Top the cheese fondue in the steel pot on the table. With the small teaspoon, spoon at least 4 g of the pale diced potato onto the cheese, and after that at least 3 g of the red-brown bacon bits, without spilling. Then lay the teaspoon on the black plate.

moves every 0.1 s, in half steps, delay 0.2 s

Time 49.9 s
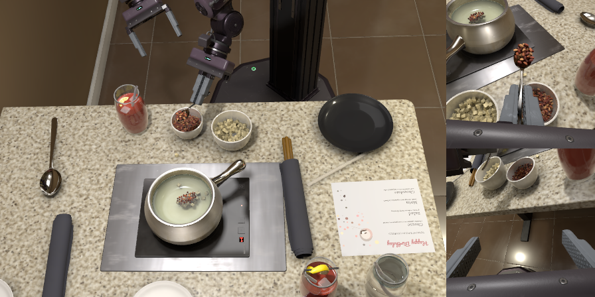C555 R441774529543560433411540479110e432728647 L467770472460561432417507555006e508662482

L504494455502500501500e569496467
L504496455e567500473
L504498455e562506478
L504498455e554506484
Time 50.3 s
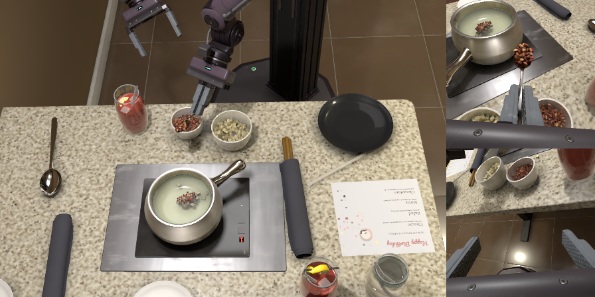C555 R441774529543560433411540479110e432728647 L467768462460561432417506555006e523660474

L504498455e548506488
L504498453501500498500e538506491
L506498456e532506493
L504498455e529508495
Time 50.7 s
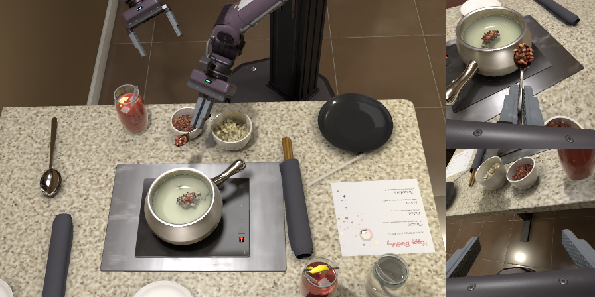C555 R441774529543560433411540479110e432728647 L468768452460562432417506555006e536661470

L504502455503502499500e525508495
L504504455e528512496
L505506458504500499500e527518496
L506508460507498498500e528524496
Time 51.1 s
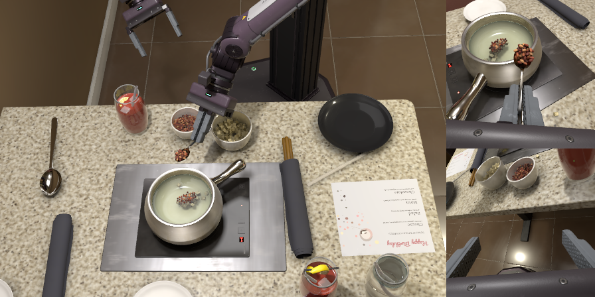C555 R441774529543560433411540479110e432728647 L468769441460563433417507556006e543662469

L503504463513498500500e531524495
L503504470518498502500e528518496
L501500477524496503500e530518499
L501496484529496507500e532516500
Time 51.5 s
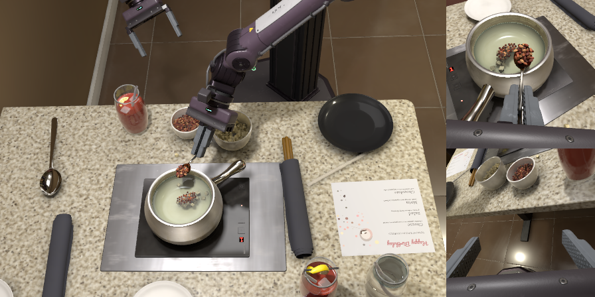C555 R441774529543561433411540479110e432728647 L469770432462568438416503555006e550666468

Re499502496 L501494490533494508500e531520502
L499492491535494509500e523514501
L501492492535494509500e510506501
L500492494535494509500
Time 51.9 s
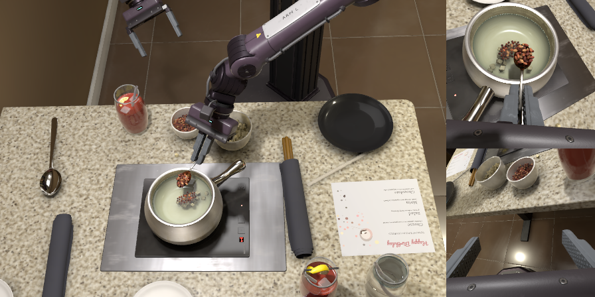C555 R441773529543561433411540479110e432728647 L468770428460579454415486550006e558670468

L498490493537494508500
L498490493537494508500
L499490496535494509500
L500490494535492509500
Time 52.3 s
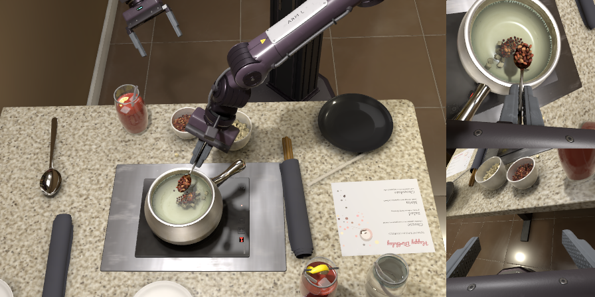C555 R441774529543561433411540479110e432728647 L468769426456586475414468540006e560670468

L500488494535492509500
L500488494535494509500
L502490492537494510500
L501490492537494510500
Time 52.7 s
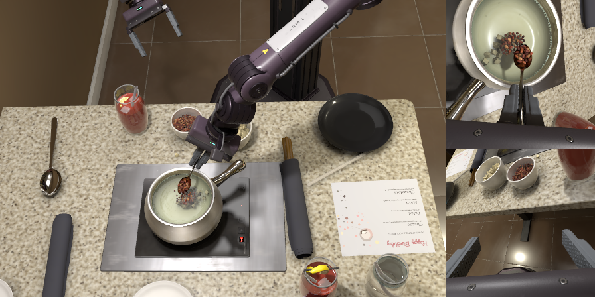C555 R441774529543561433411540479110e432728647 L468767424451587496415453524006e558672468

L501490492536494507500
L501488492535494509500
L501490490535494509500
L504492489535494509500
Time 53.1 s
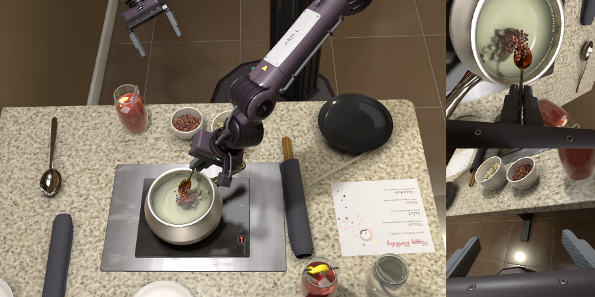C555 R441774529543561433411540479110e432728647 L468765422445582518418444506006e551675468

L501490490533494508500
L501490490529494509500
L499490491523494507500e442564530
L503490499517496505500
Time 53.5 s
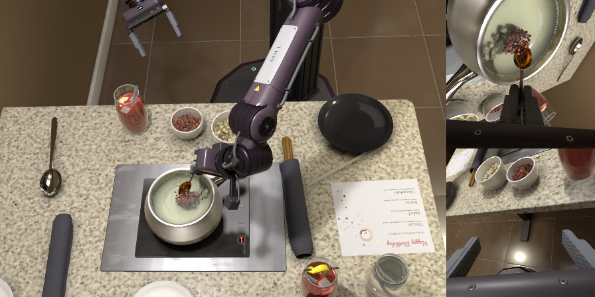C555 R441774529543561433411540479110e432728647 L469764419440572533421440488006e537683470

L506492506510498503500
L506496508504500501500e509520505
L504496508502500501500e515512500
hold
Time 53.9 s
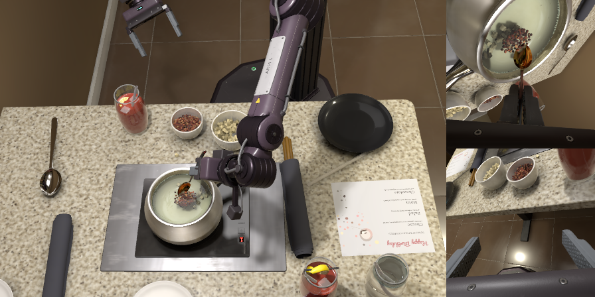C555 R441774529543561433411540479110e432728648 L468763417436565541424439478006e529693475

hold
L502494507
hold
hold
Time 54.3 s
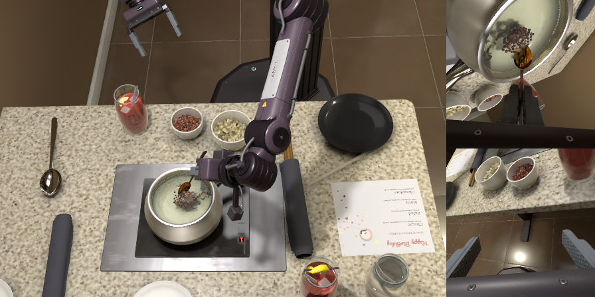C555 R441774529543561433411540479110e432728647 L469763417436565542424439478006e531695475

hold
hold
L502488507e514480490
L503482509
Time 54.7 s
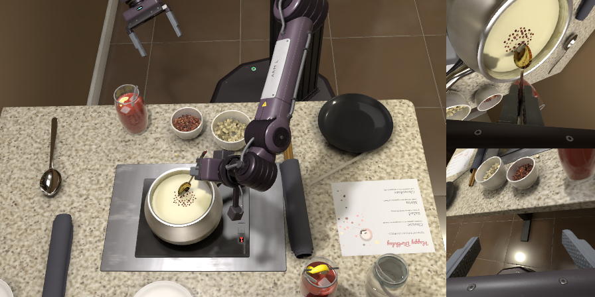C555 R441774529543561433411540479110e432728647 L469763417436565542424439478006e531694475

L509472511
L511468512
L509470511
L503478509
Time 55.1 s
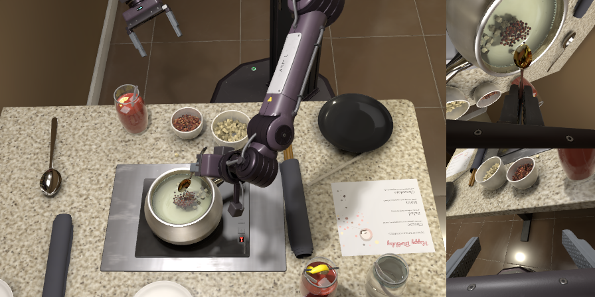C555 R441774529543560433411540479110e432728647 L469759418436565542424439478006e538686471

L502488507
hold
hold
L501496504
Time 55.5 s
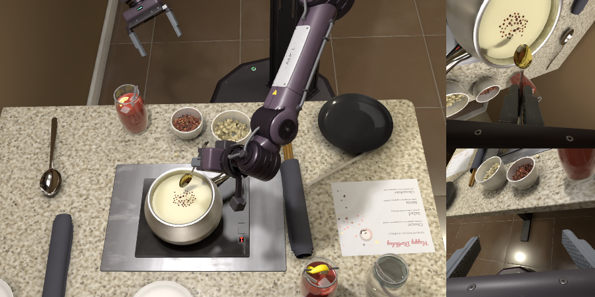C555 R441774529543561433411540479110e432728647 L470756419436565542424439478006e542680469

hold
hold
L500496506
L501494509
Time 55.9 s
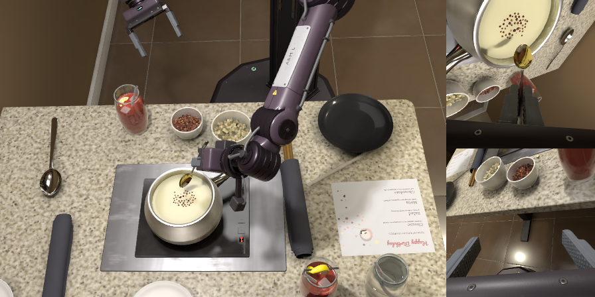C555 R441774529543561433411540479110e432728647 L470756419436565542424439478006e542680469

hold
hold
hold
hold
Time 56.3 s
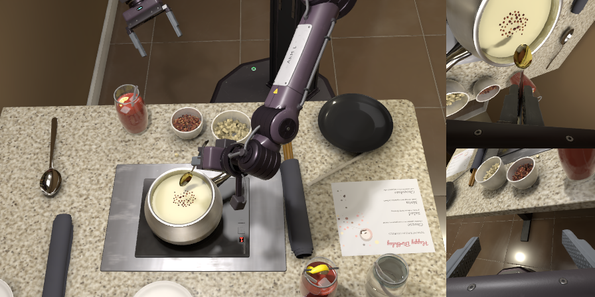C555 R441774529543561433411540479110e432728647 L470755419436565542424439478006e543679469

L499494508497498497500
L502490513492494491500
L507486519486490485500
L510484526481488479500
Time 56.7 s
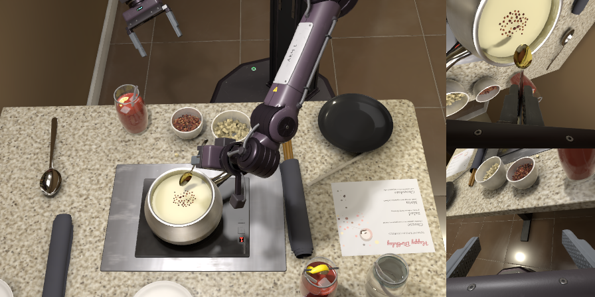C555 R441774529543561433411540479110e432728647 L470755420437566540423440478006e544677468

L514482530478488476500e532432504
L517484531477488474500e534448507
L521488532478488472500e534466507
L527492534477486474500e534480507
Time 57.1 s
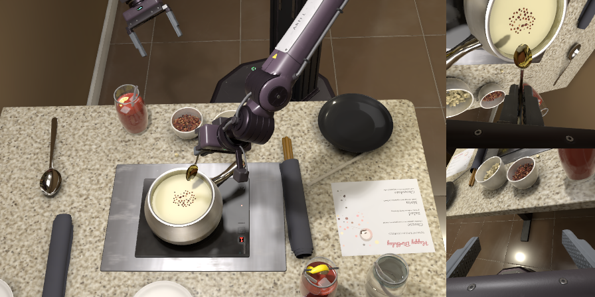C555 R441774529543560433411540479110e432728647 L472752425445580524417449478006e553661468

L535496536477486474500e538492506
L543502537477486474500e536502505
L547506538479486474500e532512504
L549506539479486474500e522514503
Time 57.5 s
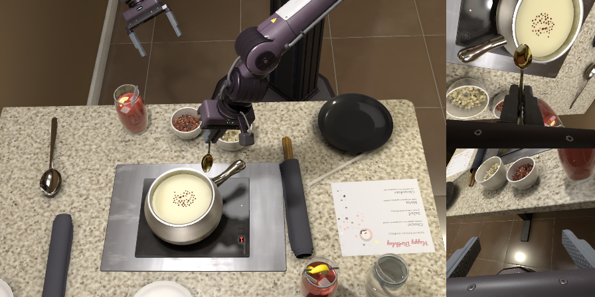C555 R441774529543561433411540479110e432728647 L479751432461592503410463477006e563656470

L551508537477486474500e520518502
L555512539476486476500e518524502
L567520540480488477500e520530502
L577528541480488477500e518520504
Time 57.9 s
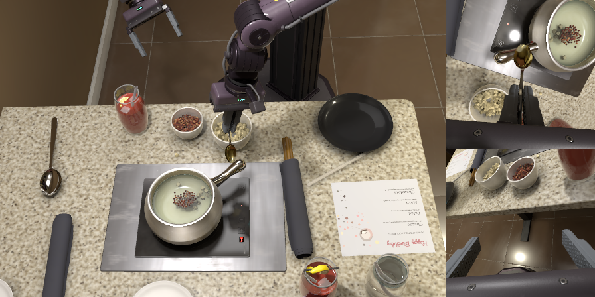C555 R441774529543561433411540479110e432728647 L490753440480597483407476472006e570659471

L587534543480488477500
L592536542481488479500
L594536542481488479500
L595538543481488479500
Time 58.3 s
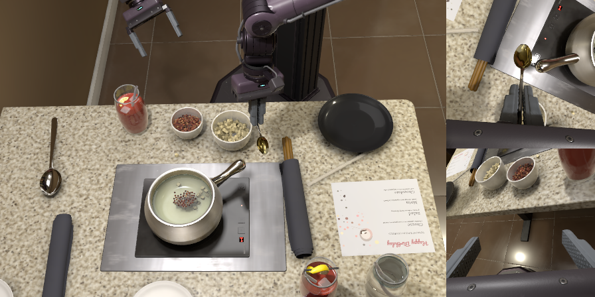C555 R441774529543561433411540479110e432728647 L508760448499595468407487467006e576664472

L593538544482488477500
L593536544482488477500e476514490
L593534544481488479500e466514489
L594536542481488479500e450520484
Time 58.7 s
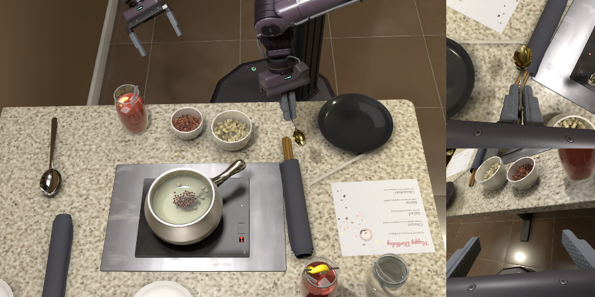C555 R441774529543561433411540479110e432728647 L529768458517588455409497459006e578668473

L591538544483490480500e429520479
L585536542485490482500e406518480
L576538533486492485500e418532486
L567542528491494489500e456546499
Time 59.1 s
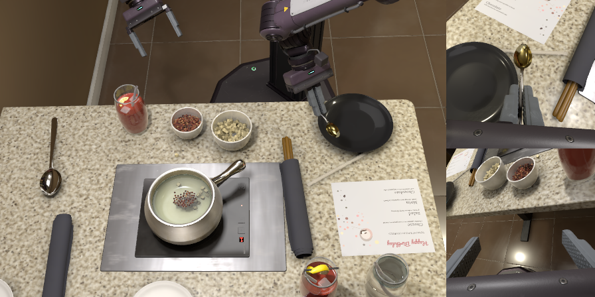C555 R441774529543561433411540479110e432728647 L549777467533578446412504452006e569671470

L560544528496496494500e487548506
L553546523497496497500e504546508
L545542518497498497500e512542508
L535538515e518536510
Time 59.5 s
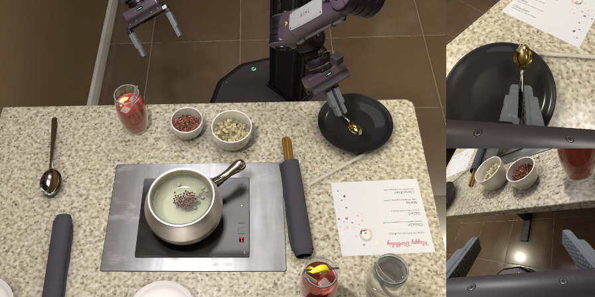C555 R441774529543560433411540479110e432728647 L561785472540572443414507449006e557680469

L524532512e516526509
L512524508e510518507
L507516504e510512507
L503510503e511508506
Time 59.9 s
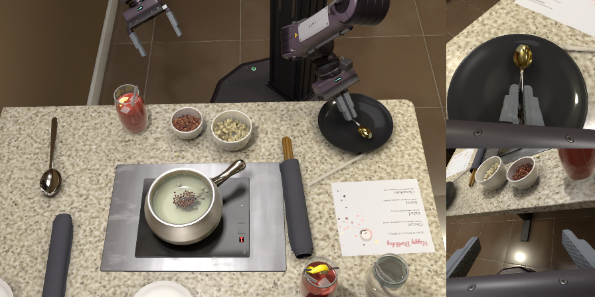C555 R441774529543561433411540479110e432728647 L570795475542570442415507448006e560688471

Le510504503
hold
hold
hold
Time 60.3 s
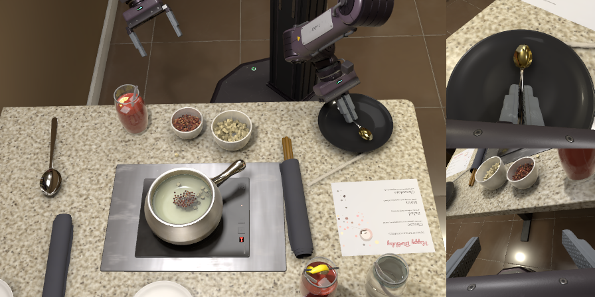C555 R441774529543561433411540479110e432728647 L570797475541570442415507448006e563690472

hold
hold
L500500500
hold
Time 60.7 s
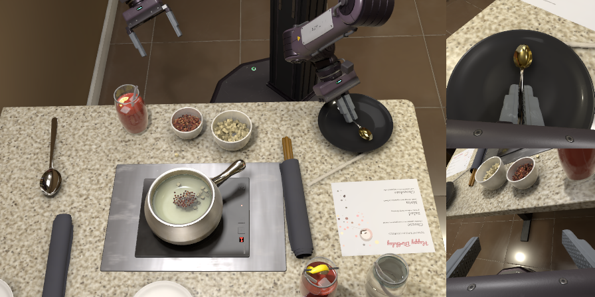C555 R441774529543561433411540479110e432728647 L570797475541571442415507448006e563690472

L502500501
hold
hold
hold
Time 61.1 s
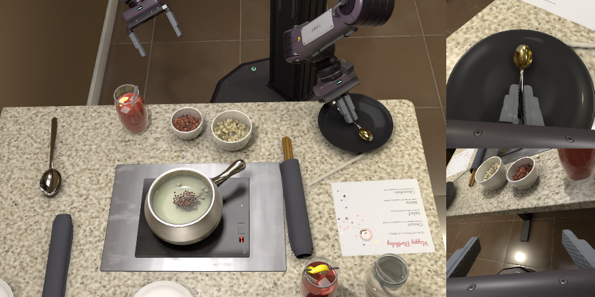C555 R441774529543561433411540479110e432728647 L570797475541571442415507448006e563690472

L499498502498498499520
hold
L499500502500500500500
hold
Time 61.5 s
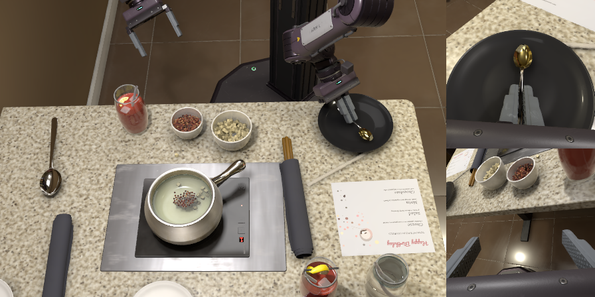C555 R441774529543561433411540479110e432728647 L570797475542570442415507447006e563691472

hold
L501498503
L501492503
L499480504e524494503
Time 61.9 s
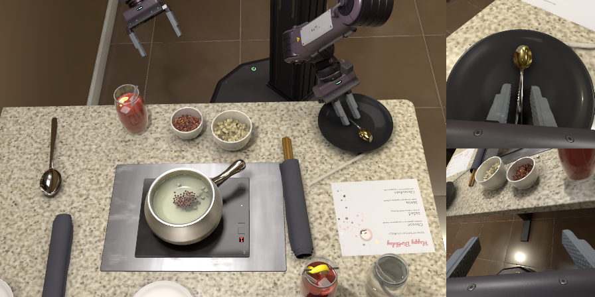C555 R441774529543561433411540479110e432728647 L570797475542570442415507447026e563691472

L496462501502504501500e541480505
L493444496504508501500e546460502
L487436489505512504500e555444505
L483438486505516504500e579438517
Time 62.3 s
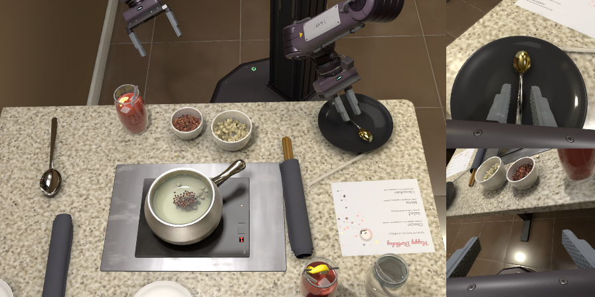C555 R441774529543560433411540479110e432728647 L570791475540571442414508449026e568688472

L484442484508518502500e611438542
L485448487508516502500e639456576
L483462493507514504500e646484608
L490466493503512503500e615494608
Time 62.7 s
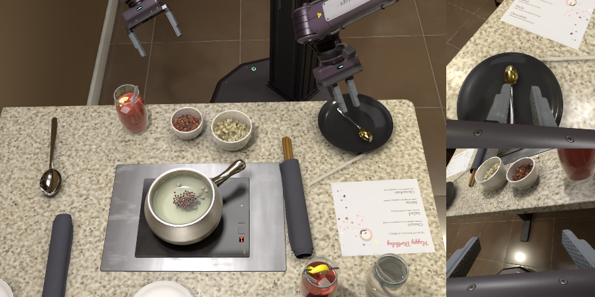C555 R441774529543560433411540479110e432728647 L567779472533574442409508458026e586675477

L492478493e558500563
Le516502516
hold
hold
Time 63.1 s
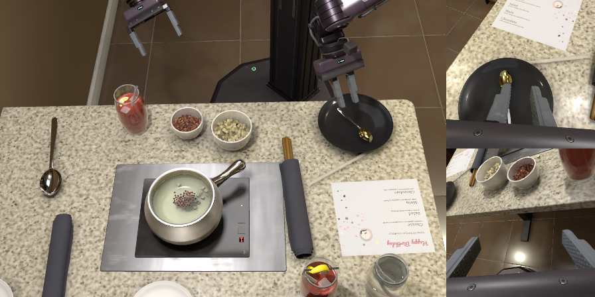C555 R441773530543561433411539479110e432728647 L564772470527577443406507466026e610673496

L491496501500506500500
L477494499500514500500
L460494494502522501500e496482492
L444492491501528503500e496474494
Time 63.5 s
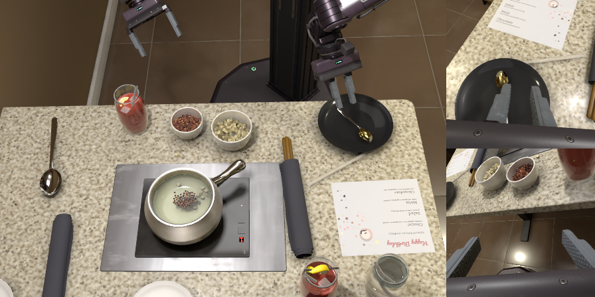C555 R441774529543561433411540479110e432728647 L563772469526577442406507467026e609673496

L434490489501534503500e497476495
L426488487501538503500e499486496
L423488486501538503500
L423488486501540503500
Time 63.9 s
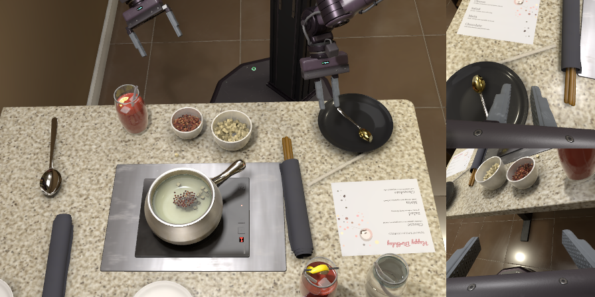C555 R441774529543561433411540479110e432728647 L552771467514578439401507487026e609669495

L424488488501540503500
L426490489503538503500
L428494490504538501500
L432496491502540501500
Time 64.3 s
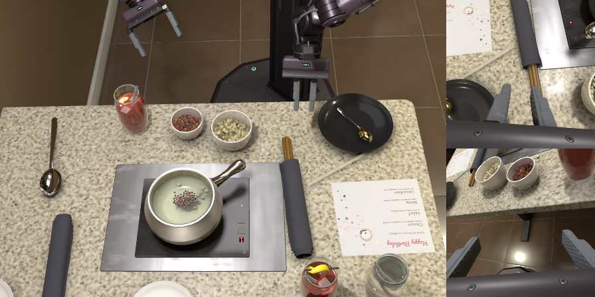C555 R441774529543561433411540479110e432728647 L533769463492579439402506520026e607668493

L433496491502538501500
L435498492502538501500
L435498492502538501500
L435498494504538501500
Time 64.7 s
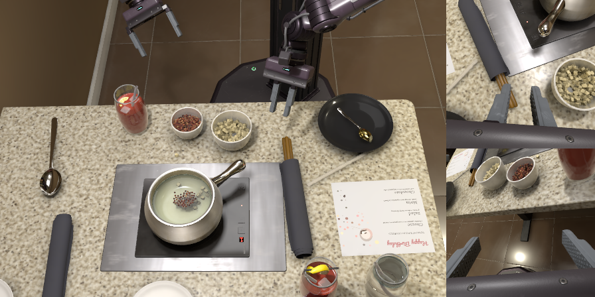C555 R441774529543561433411540479110e432728647 L518768461475580446412505548026e604670490

L435498494504538501500
L435500494502538501500
L435500494502538501500
L435504494502538501500
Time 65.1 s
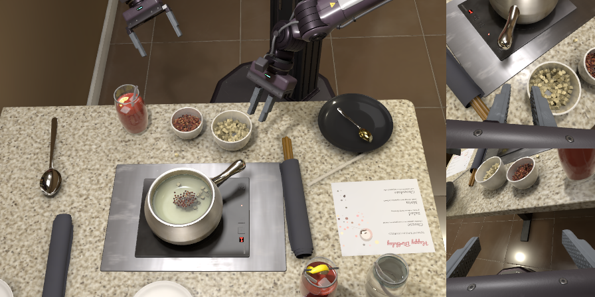C555 R441774529543561433411540479110e432728647 L503769459461581457430503571026e599673486

L433508493502538501500
L431510493503538499500e445516468
L431512493503538499500e439510466
L431514493503538499500e436514469
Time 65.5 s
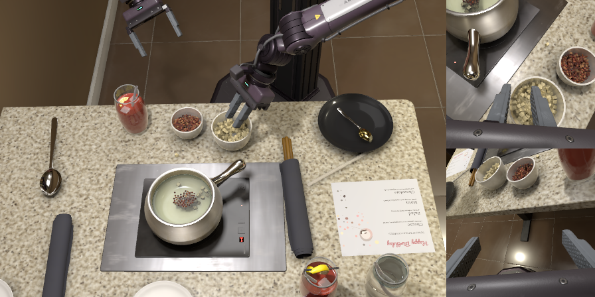C555 R441774529543561433411540479110e432728647 L488770457450582472453502588026e592676480

L433516493503536499500e435518473
L434518496501534498500e430518476
L437524494501532498500
L441530494500528500497
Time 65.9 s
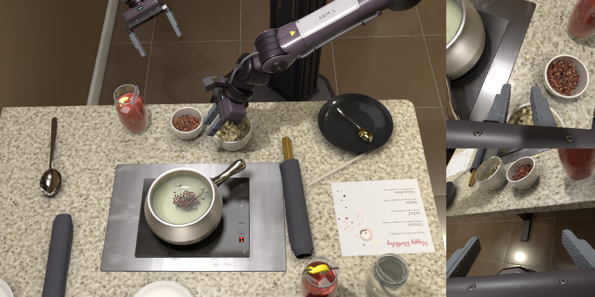C555 R441774529543561433411540479110e432728647 L473774455446583488480501598026e578679474

L447532494500522500497
L455530496500518500497
L467522498500514500497
L480516498500508500497
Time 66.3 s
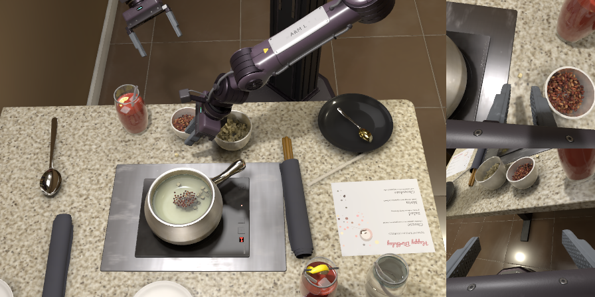C555 R441774529543561433411540479110e432728647 L461780453445584499498500600026e563683470

L490506499
hold
L499498502500500500500
hold
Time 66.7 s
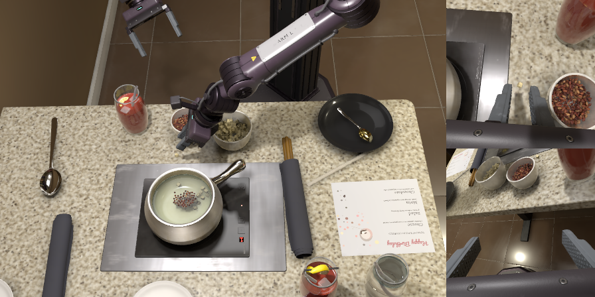C555 R441774529543561433411540479110e432728647 L456784453445584503506500600023e556686470

hold
L502498501
hold
hold
